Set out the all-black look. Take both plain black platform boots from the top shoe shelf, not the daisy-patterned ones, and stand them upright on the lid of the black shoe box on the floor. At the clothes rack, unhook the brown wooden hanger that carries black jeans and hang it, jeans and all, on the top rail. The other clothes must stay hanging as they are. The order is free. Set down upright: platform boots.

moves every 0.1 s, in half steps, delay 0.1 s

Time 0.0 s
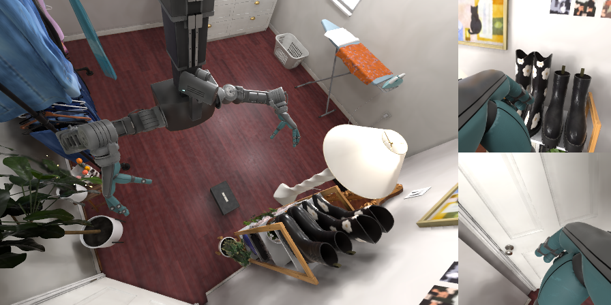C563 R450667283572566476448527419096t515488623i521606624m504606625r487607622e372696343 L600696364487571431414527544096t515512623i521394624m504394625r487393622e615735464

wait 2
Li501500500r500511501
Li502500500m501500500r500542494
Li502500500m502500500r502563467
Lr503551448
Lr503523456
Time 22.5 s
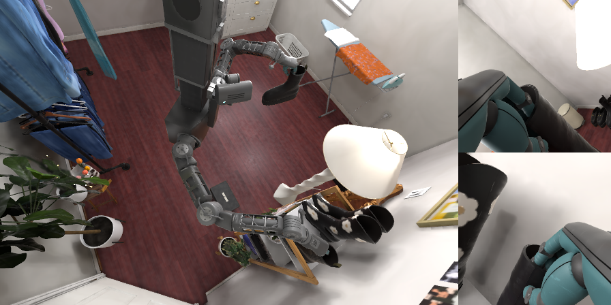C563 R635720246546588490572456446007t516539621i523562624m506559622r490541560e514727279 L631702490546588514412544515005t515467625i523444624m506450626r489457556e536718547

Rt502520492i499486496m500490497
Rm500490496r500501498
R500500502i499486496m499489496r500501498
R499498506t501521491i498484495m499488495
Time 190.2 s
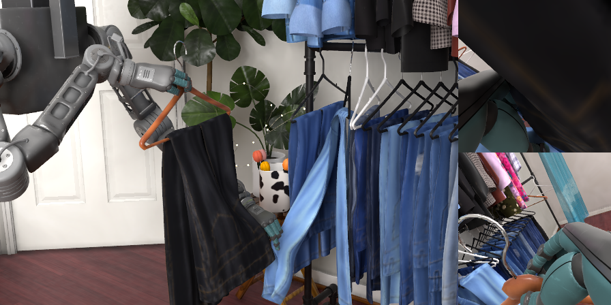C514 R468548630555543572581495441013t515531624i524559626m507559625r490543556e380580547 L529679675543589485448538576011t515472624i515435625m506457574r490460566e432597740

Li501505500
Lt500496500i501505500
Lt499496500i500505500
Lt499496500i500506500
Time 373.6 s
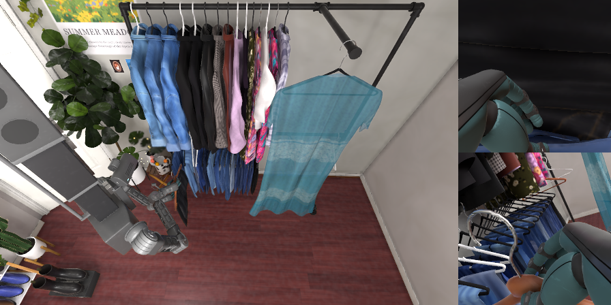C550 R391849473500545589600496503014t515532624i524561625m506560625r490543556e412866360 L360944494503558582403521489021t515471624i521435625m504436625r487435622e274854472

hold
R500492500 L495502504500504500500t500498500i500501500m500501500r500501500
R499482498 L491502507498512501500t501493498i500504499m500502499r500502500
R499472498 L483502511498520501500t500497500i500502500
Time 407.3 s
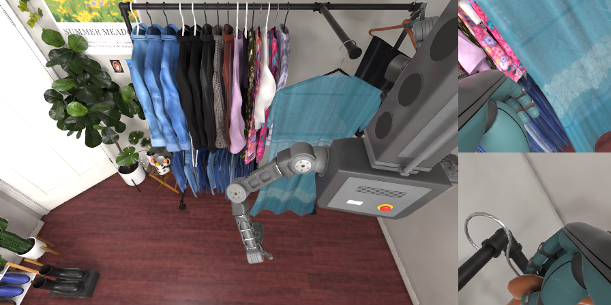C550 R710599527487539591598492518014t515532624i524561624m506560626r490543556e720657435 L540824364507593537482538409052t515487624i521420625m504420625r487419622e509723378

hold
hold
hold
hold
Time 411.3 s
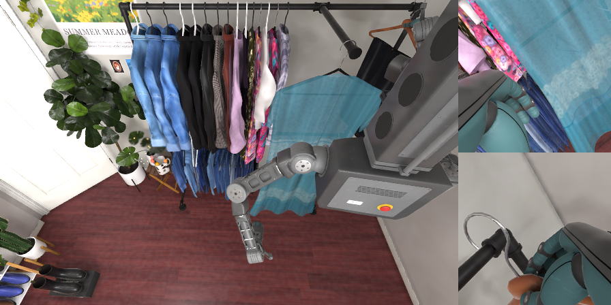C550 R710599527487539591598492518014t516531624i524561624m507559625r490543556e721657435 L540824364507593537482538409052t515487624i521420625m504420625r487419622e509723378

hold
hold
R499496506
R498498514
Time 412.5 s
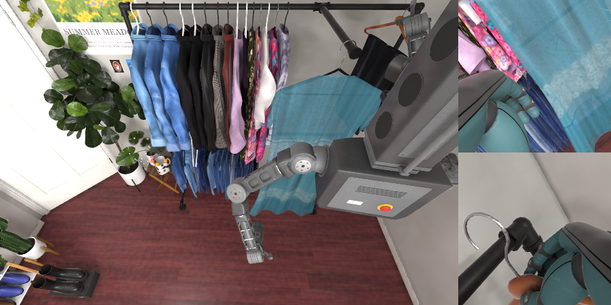C550 R709601543487539591598492517014t516531624i524561624m507559625r490543556e713652437 L540824364507593537482538409052t515487624i521420625m504420625r487419622e509723378

R493506533
R494510528t505531487i496484495m499489495
R497518522
R496522518
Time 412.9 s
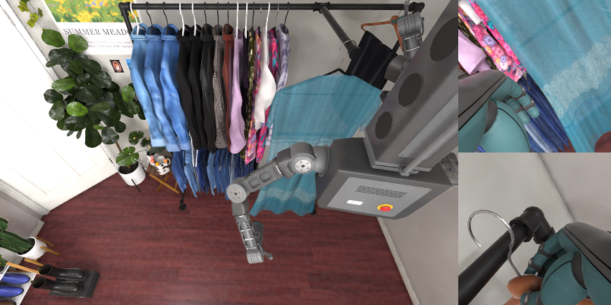C550 R708603549487539591598492517014t516531624i524561625m507560625r490543556e708649437 L540824364507593537482538409052t515487624i521420625m504420625r487419622e509723378

R497526512
R499524508e510516503
R501522504e514516502
R500520503
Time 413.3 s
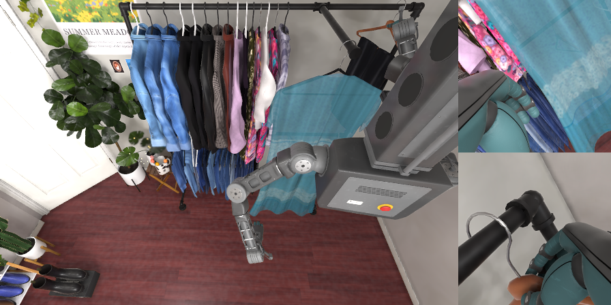C550 R707609553487539591598492517014t515532624i522562626m506560625r490543556e708652438 L540824364507593537482538409052t515487624i521420625m504420625r487419622e509722378

R500518503
R501510502
R500508503
hold
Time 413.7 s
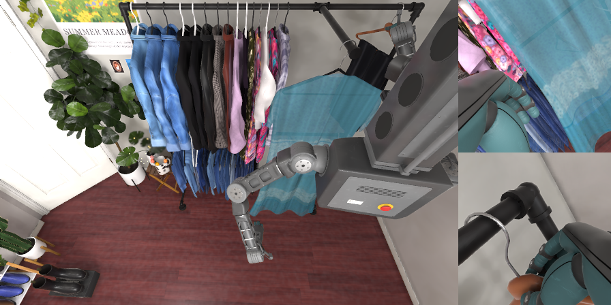C550 R707612553487538592598492517014t516532624i522562626m506560625r490543556e710655438 L540824365507593537482538409052t515487624i521420625m504420625r487419622e509722378

Rt504530487
R502502499
hold
hold
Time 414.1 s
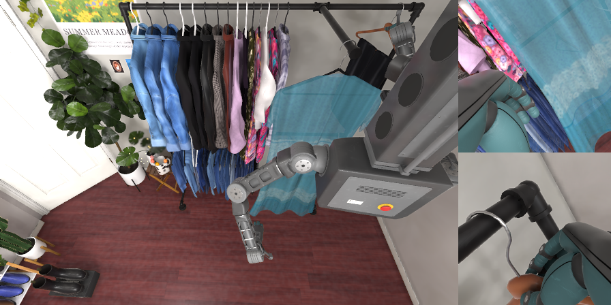C550 R707612553487538592598492517014t516532624i522562626m506560625r490543556e709656438 L540824365507593537482538409052t515487624i521420625m504420625r487419622e509722378

hold
hold
hold
hold
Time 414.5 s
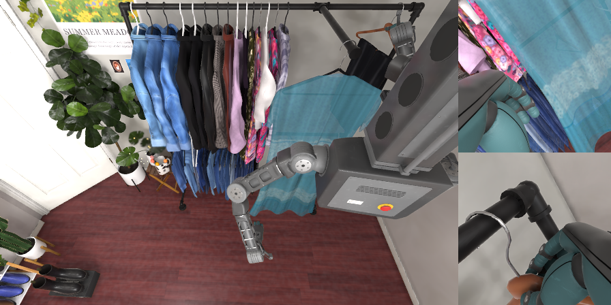C550 R707612553487538591598492517014t516532624i522562626m506560625r490543556e710656438 L540824365507593537482538409052t515487624i521420625m504420625r487419622e509722378

hold
hold
R500498500t503530487
hold
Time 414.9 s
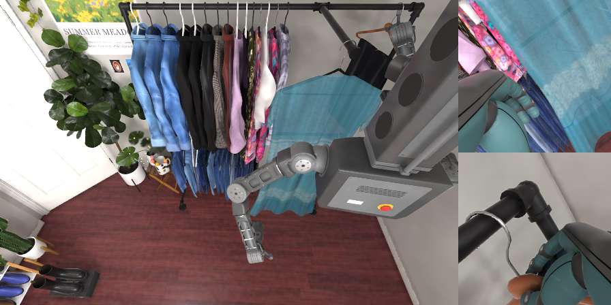C550 R707612553487538591598492517014t516532624i522562626m506560625r490543556e710656438 L540824365507593537482538409052t515487624i521420625m504420625r487419622e509722378

hold
hold
R500502500t502520493i499489496m500492496
Rt500505499i500497499m500498499
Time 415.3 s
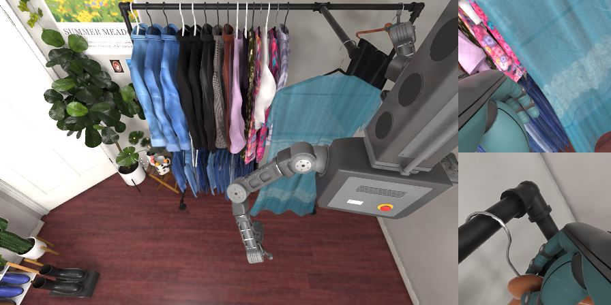C550 R707612553487539591598492517014t515532624i522562626m506560625r490543556e709655438 L540824365507593537482538409052t515487624i521420625m504420625r487419622e509722378

Rt500498500i500501500m500501500
Rt500497500i499503500m500503500
Rt500494500i499506500m500507500r500500501
Rt499492500i500509500m500511500r500498505
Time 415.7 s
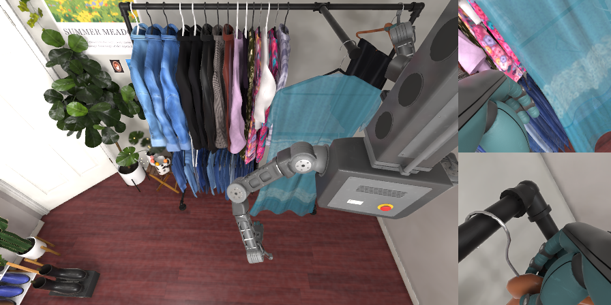C550 R707612553487539591598492517020t516529624i522564626m506562625r490543556e710656438 L540824365507593537482538409052t515487624i521420625m504420625r487419622e509722378

Rt499495500i501505500m500507500r500499505
Rt500498500r500499505
R500498497i501500500r500499505
R501500489r500499504
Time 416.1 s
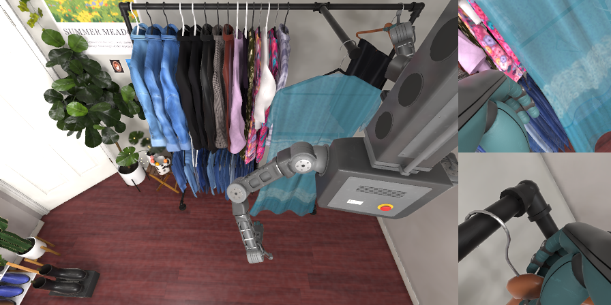C550 R707613553487539591598492517033t515523624i523571626m506571626r490541562e709656438 L540824365507593537482538409052t515487624i521420625m504420625r487419622e509722378

R503500478t500498500i501502500m500502500r500499503
R504498463
R506496452t500498500m500502500
R507492441
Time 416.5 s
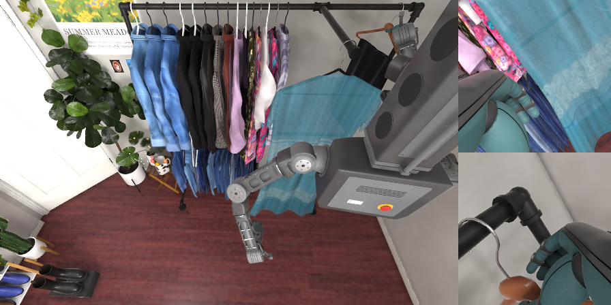C550 R708612547487538591598492517036t515521624i524572626m506572626r490540566e713659438 L540824365507593537482538409052t515487624i521420625m504420625r487419622e509722378

R510492431
R513490416e549524485
R513490406
R513488400
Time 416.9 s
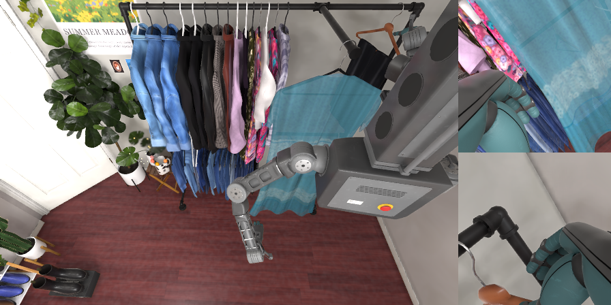C550 R710610531487538592598492517037t515521624i524573626m506573626r490540566e721665435 L540824365507593537482538409052t515487624i521420625m504420625r487419622e509722378

R511488407
R510490426
R506494449
R503498475
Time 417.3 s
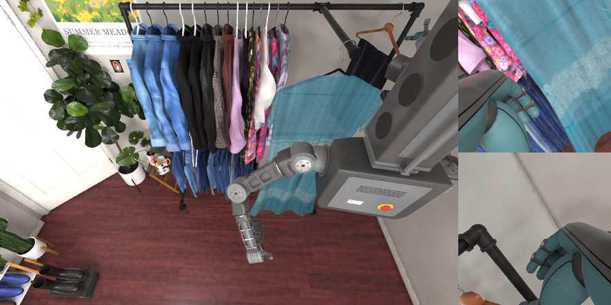C550 R712608513487538592598491517037t515521624i524573626m506573626r490540566e729669432 L540824365507593537482538409052t515487624i521420625m504420625r487419622e509722378

hold
hold
hold
hold
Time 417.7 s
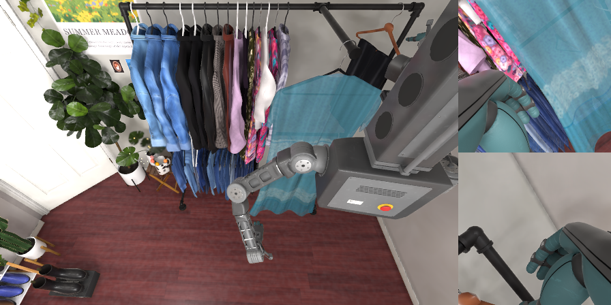C550 R713608511487538591598492517037t515521624i524573626m506573626r490540566e730670432 L540824365507593537482538409052t515487624i521420625m504420625r487419622e509722378

hold
hold
hold
hold
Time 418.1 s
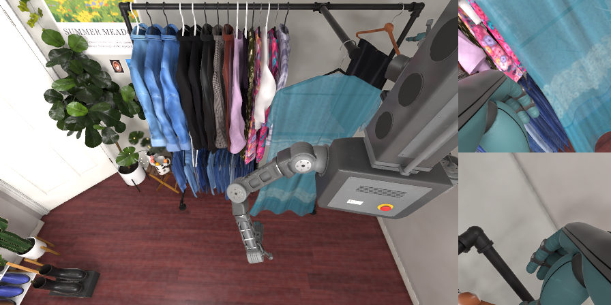C550 R713608511487538591598492517037t515521624i524573626m506573626r490540566e730670432 L540824365507593537482538409052t515487624i521420625m504420625r487419622e509722378

hold
hold
hold
hold
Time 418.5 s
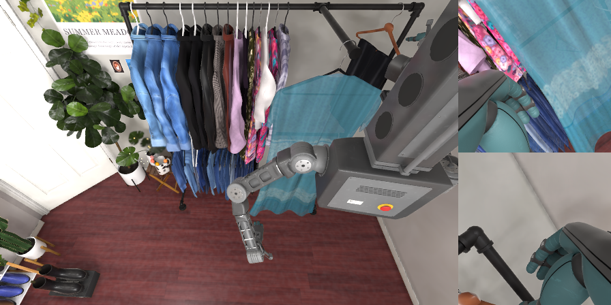C550 R713608511487538591598492517037t515521624i524573626m506573626r490540566e730670432 L540824365507593537482538409052t515487624i521420625m504420625r487419622e509722378

done
